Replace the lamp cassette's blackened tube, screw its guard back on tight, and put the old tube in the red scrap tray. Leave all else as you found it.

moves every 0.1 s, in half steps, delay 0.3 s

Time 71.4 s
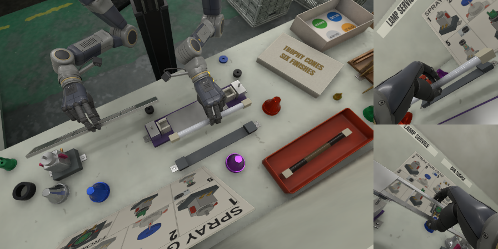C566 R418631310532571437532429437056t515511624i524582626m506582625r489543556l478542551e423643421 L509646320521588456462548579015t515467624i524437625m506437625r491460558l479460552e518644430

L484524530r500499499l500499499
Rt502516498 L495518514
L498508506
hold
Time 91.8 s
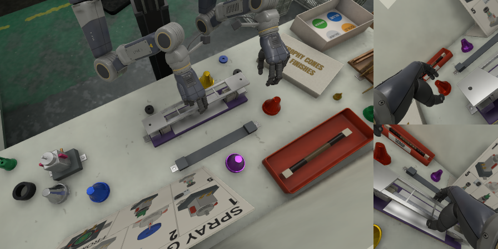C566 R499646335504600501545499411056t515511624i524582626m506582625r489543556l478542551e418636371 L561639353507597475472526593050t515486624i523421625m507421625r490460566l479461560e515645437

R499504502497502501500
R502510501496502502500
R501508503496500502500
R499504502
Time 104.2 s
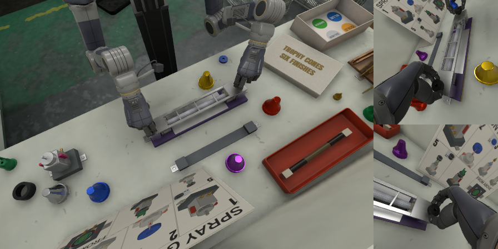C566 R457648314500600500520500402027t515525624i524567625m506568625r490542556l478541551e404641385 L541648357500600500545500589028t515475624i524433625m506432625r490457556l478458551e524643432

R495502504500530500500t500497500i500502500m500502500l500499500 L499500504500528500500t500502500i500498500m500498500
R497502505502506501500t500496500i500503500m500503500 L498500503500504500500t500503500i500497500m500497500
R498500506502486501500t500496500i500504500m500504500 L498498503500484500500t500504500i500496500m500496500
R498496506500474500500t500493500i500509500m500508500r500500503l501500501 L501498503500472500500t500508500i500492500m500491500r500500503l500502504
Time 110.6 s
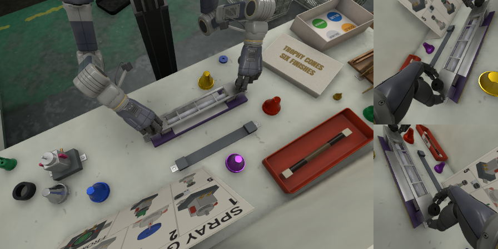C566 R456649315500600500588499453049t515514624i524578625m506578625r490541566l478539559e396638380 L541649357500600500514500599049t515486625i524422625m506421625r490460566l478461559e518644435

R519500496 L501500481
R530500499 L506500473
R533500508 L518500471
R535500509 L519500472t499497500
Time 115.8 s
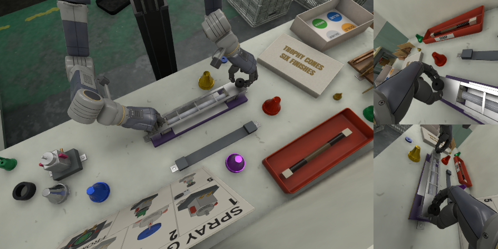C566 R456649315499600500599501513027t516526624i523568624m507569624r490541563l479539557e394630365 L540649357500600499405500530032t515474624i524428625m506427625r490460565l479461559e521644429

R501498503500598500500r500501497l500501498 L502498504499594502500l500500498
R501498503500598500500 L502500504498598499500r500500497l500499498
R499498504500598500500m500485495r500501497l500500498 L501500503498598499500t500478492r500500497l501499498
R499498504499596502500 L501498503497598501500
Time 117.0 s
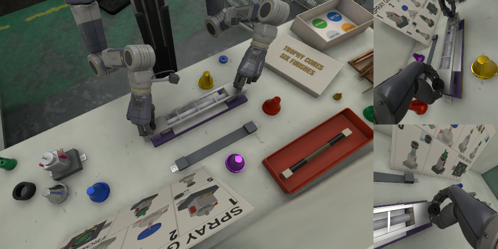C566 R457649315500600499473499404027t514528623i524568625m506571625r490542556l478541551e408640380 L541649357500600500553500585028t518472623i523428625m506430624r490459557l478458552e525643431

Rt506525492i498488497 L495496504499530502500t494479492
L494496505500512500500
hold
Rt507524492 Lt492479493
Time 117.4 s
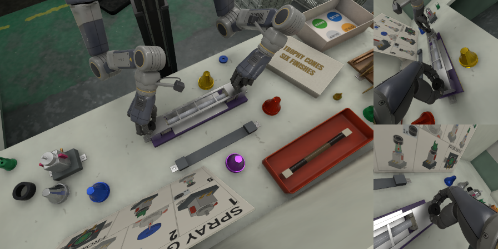C566 R458649315500600499456499410027t513528623i524568625m506571625r490543556l478541551e411638375 L542649357499600500582501557027t520472623i523428625m505431624r490457556l478458551e536640426

Rt505519494i498490498m499487496
R495498507501498498500t502507498i499496499m500495498 Lt491479492
R495498507501492498500t499499500i500501500m500501500
R495498507502482501500t499498500i500502500m500502500
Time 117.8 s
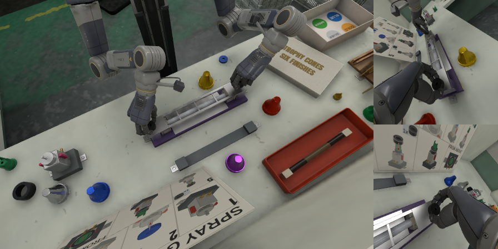C566 R457649315500600499456499410027t514528624i525568625m506571625r490543556l478541551e411638375 L542649357500600500583501556027t519472623i523429625m505431624r490457556l478458551e537639426

R495500507502468501500t499497500i500503500m500503500 Lt491479492m502508497
R495500504500436500500t500496500i500503500m500503500
R495500504500406500500t500493500i499504500m500504500r500499502l501498502
R496498502500392500500i499504500m500502500r500498506l501498505 Lt491480492
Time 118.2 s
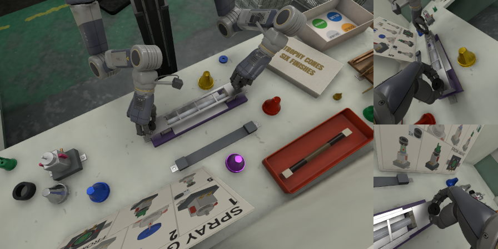C566 R457649315500600500469500405032t514525624i525572625m506574625r490543556l478541551e409639378 L542649357500600500583501556027t518471623i523429625m505430624r490457556l478458551e537639426

R496498502498392499500t501503501i499496500m500496500r500498510l501498508e466502518
R497498501498408499500t501504501m500489500
R497498501498430499500i500495500m500493500l500500504
Rt500505500i500495500m500500499
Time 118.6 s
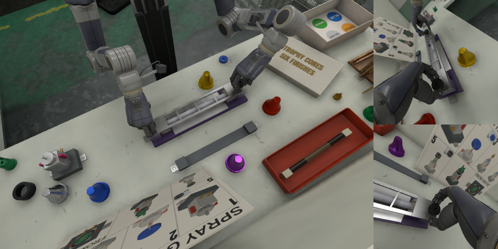C566 R457649315499600500543501410041t514520624i524575625m507576625r490541561l479539556e402641386 L542649357499600500583501556027t516472623i523429625m505430624r490457556l478458551e537639426

R498498503501506498500t501505499i500498500m500498499
R498500506501554498500t501517495i499493498m500492497r500500498l500500498 Lt491479492i500512497
R499500504500590500500t502522493i499490497m499488497r500500497
R498498503499598502500m499488496l501500497
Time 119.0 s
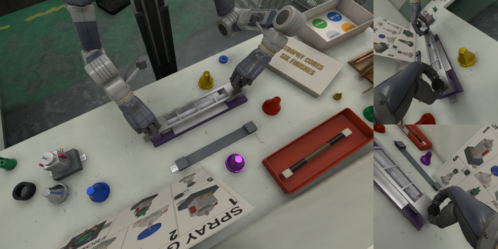C566 R457649315500600500565500424031t515525625i524569626m507572625r490541566l479539560e399641385 L541649357500600500583500556027t516472623i523429625m505430624r490457556l478458551e537639425

R496498502499590502500t507522493i498490497m499485495r500500497l501501497
R494498501500580500500t510524492i497489497m499483494r500500497
R493498503500572500500t512527490i497487496m499481493l501500498
R493498503500562500500t513527490r500500497l500500498
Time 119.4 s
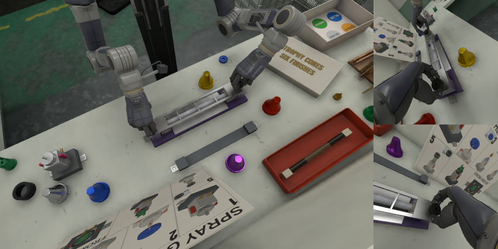C566 R458649315500600500513500401027t509528623i525568625m507573625r490541563l479539557e404642385 L542649357499600500583501556027t515471623i525429625m505430624r490457556l478458551e537639425

R492498504502552501500t514526491l500500498
R492498504502534501500t515524492i497489497m498482494r500500497l500500498
Rt516522493i497490497m498483494r499501497l500501498
R491498506t517520494i497491498m498486496
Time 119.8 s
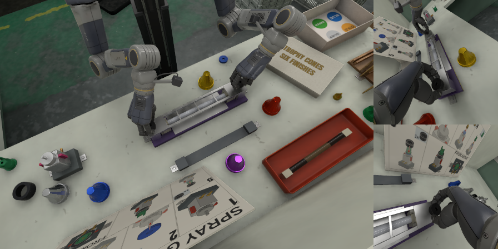C566 R458649315500600499466499406026t508529623i525567625m508573625r491541560l479540554e409639378 L542649357499600500583501556027t515471623i525430625m505430624r490457556l478458551e537639426

Rt517518495i497492498m498487496
Rt513514496i498494498m498489496r500501499 Lt494484495i498509498m501508498
R489498505503498499500t500505499i499498499m499495499r501500500e492496494 L495498504500500500500t497494498i499504499m501503499
R488498506503488499500t491498500i500501500m501500500 L495498504500494500500t500501500i500499500m500499500
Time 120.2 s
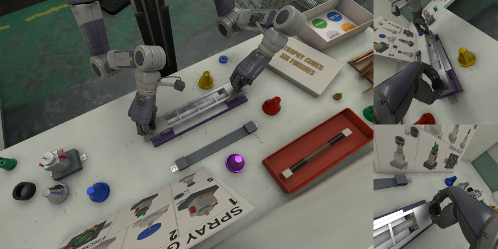C566 R458649315500600499457499410027t509528623i525567625m508573626r490541557l479541552e412638376 L542649357499600500583501556027t515472623i525430625m505430624r490457556l478458551e537640426

R489498505502478501500t492497500i500502500m501502500r500499501 L495498504500482500500t500502500i501498500m500498500
R491496506502470501500t493496499i500503500m501503499 L495496504501468498500t500503500i500497500m500497500
R492486504500474500500t496496499i500503499m500503499 L496498502501444498500i500497500m500497500
R494474501500480500500t502488500i499509500m499508500r500500503l500498502 L497498501500422500500i500499500
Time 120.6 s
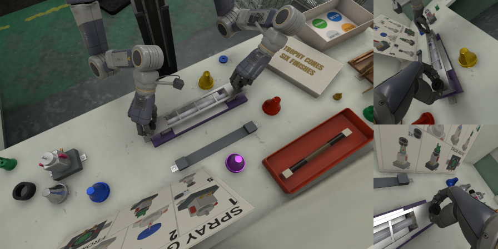C566 R458649315500600500466500406030t512527624i526569625m508575626r491541557l479541552e409638377 L541649357499600500579501562031t515474623i525428625m505428624r490457556l478458551e535640427

R494458501500480500500t504489501i499510500m499506500r500500504l500499505 L499498502498410499500t500503500m500499500r500501501l500500501
R494448501496476499500t505492501i498507501m499502500l500499505 L499500502500410500500t500500501i499502501m501501501r500503510l501503509
R493456503488474497500t504497501i498501501m499498500 L497500501500422500500t500498501i499504501m501508501
R492472504479474495500i499498500r500500502 L497498501498440499500t500498501
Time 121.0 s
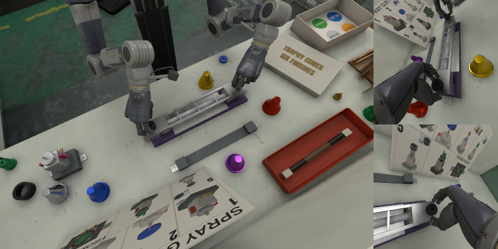C566 R457643316500600500483500402047t510517624i525578625m507582626r490541560l479539554e408638376 L541649357500600500536500593035t515476623i525426625m505425624r490457556l478458551e523644433

R490480508473474494500t502500500l500500502 L499498502498474499500t500497501i499506500m500501500r500500503
R490482508471476492500r500500502 L499498504500506500500t500498500i499503499m500502499
R490482508471476492500r500500502 L502498504500526500500t502486496i499507498m500508497r500500498l500499498
R488482506471476492500r500500502l501500501 L501500503500540500500t503476492i498512496m500514495r500500497l501500497
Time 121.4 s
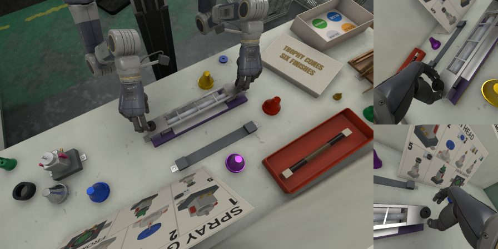C566 R455636315504599486502486401050t514514625i524579625m506580625r490541563l478539557e404641383 L541649357500600499494501600031t515476624i524430626m506429626r490460566l479461559e514645438

R488482506471476492500r500500502l501500501 L501500503500558500500t502472490i498516496m499516494
R488484506473476494500 L498498503500574500500t500476492i498514496m500514495r500500497l501499497
R487484505473476494500 L498498503500576500500t497474491i499516496m500514495r500500497l501500497
R485482504471476492500 L497498505500570500500t493475490i499517495e563484473
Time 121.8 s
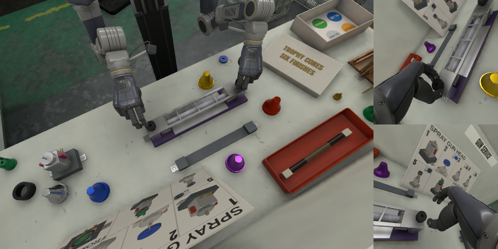C566 R454633316513594469516468407050t515515624i524579625m506580625r490541565l479539559e405644399 L541649357500600500516501599028t518473624i523430625m506430625r490460564l479461557e517645436

R484482506471476492500 L494498505500562500500t489475490i500518495m501511496r500500497l500500498
R484484506471476492500 L494498505500552500500t487475490l500500498
R484486506473478494500 L493498507500534500500
R485486504475480495500 L494498508502516501500t485475490r500499498l500499498
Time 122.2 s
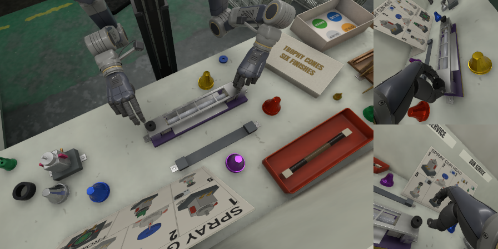C566 R452628316526584453532446422050t515515624i524579625m506580625r490541566l479539559e415643422 L542649357500600499566500575025t525471623i522429625m505433625r490460560l479461554e532641429

R489488505479482495500 Lt484477491i499516496
R492492504486486495500 Lt482479492i499515496m502510496r500499498
R495494504492492497500 Lt482480492i499514496r500499499l500499499
Lt483481493i498513497m502509497
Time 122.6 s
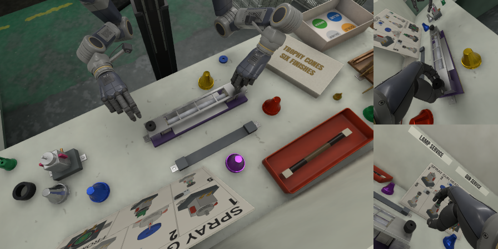C566 R449625315538573443539432438050t515515624i524579625m506580625r490541566l479539559e418641428 L542649357499600499576501565025t525471623i524430625m505432625r490459558l479460552e535640427

Lt484482493i498512497m502509497r499499499
Lt484483493r499499499l500499500
hold
Lt484482493m502510496r500499499
Lt484478491i499514496m502512495
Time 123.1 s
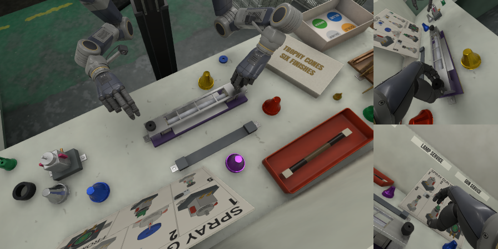C566 R449625316541571442541429442050t515515624i524579625m506580625r490541566l479539559e418641428 L541649357499600500576501565025t523471623i524430625m505431625r490458556l478458551e535640427

Lt484476490
Li498515496m502513495r500499500
Lt484475490i498514496
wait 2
Lt484477491i498513497m502512496
Le518494505
Lt484479492i498512497m502511496e527492514
L498498503t484480492i498511497e530490516
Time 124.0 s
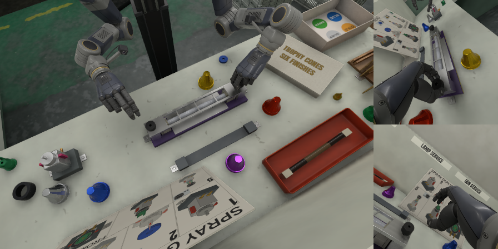C566 R449625316541571442541429442050t515515624i524579625m506580625r490541566l479539559e418641428 L541649357499600500576501565025t523471623i525431625m505431625r490457556l478458551e535640427

Lm502510496e530490513
R498500503 Lt494490497i499506499m501506498e524492511
L498498503500500500500t499499500i500501500m500501500
L498494503500496500500t500501500i500499500m500499500
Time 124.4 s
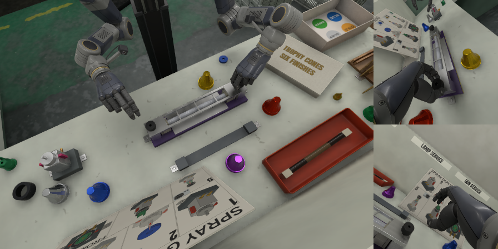C566 R449624316541571442541429442050t515515624i524579625m506580625r490541566l479539559e418641428 L541649357499600500576501565025t522471623i525431625m505431625r490457556l478458551e539639430

L497490505t499503500i500498500m500497500
L497484505498494503500t499504500i500497500m500496500
L499476504492480509500t498509501i500493500m500494500r500501502l500501501
L501470506483464515500t495511501i500493500m501491500r500502503l500502503
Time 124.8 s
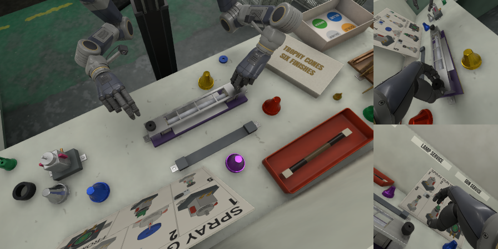C566 R449625316541571442541429442050t515515624i524579625m506580625r490541566l479539559e418641428 L541649357499600500574501567028t524472624i525429626m504430625r490457556l478458551e541639432

L502464508474452521500t494509501i499495500m501495500r500502507l501502506
L504458512466444521500t494505500r500500505l501501503
L506452519464440517500m501500500r500501503
L507452522464440514500m501500500r500500502l500500502
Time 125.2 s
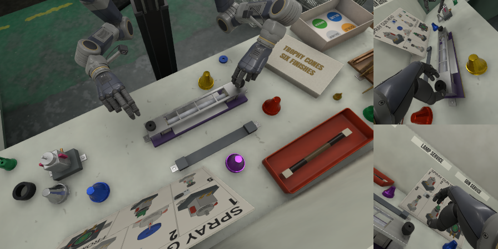C566 R449625316541571442541429442050t515515624i524579625m506580625r490541566l479539559e418641428 L541644358494599492564510577042t521480624i525423626m505423626r490458558l478459552e536641434

L507456525462442510500r500500502l500500502
L506462523459442506500r500500502l500500503
L504468519458442501500r500500502e319448516
L500476517463446497500e333428531
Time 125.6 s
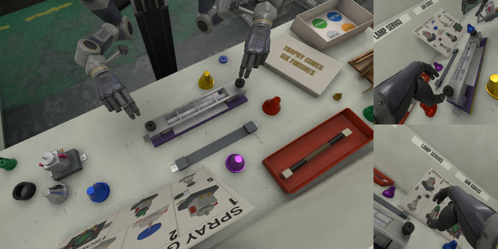C566 R449625316541571442541429442050t515515624i524579625m506580625r490541566l479539559e418641428 L543633360492591459518542589049t516485624i524421626m506421625r490459563l478460556e503644440

L499484516472454495500r500501501l500501501e358416519
L499490512482468495500r500501501e399426496
L501494506492484497500e451460490
Ll501500500
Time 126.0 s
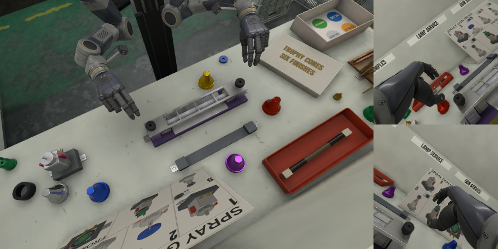C566 R449625316541571442541429442050t515515624i524579625m506580625r490541566l479539559e418642427 L544626363511577437486564575049t516485624i524421626m506421625r490459565l478460559e474635443

hold
hold
hold
hold
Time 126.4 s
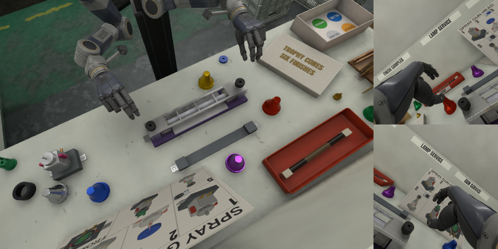C566 R449625316541571442541429442050t515515624i524579625m506580625r490541566l479539559e418641427 L545625364523571433477570567049t516485624i524421626m506421625r490460566l479461559e461625442

hold
hold
hold
hold
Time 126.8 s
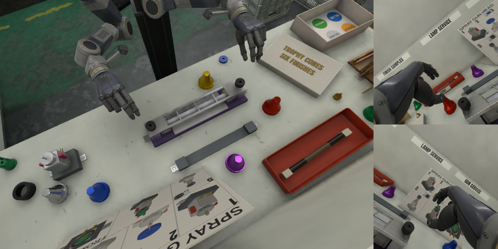C566 R449625316541571442541429442050t515515624i524579625m506580625r490541566l479539559e418641428 L545625364523571433477570567049t516485624i524421626m506421625r490460566l479461559e461625442

hold
hold
hold
hold
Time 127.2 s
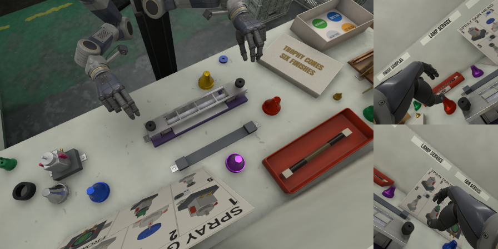C566 R449625316541571442541429442050t515515624i524579625m506580625r490541566l479539559e418641427 L545625364523571433477570567049t516485624i524421626m506421625r490460566l479461559e461625442

done
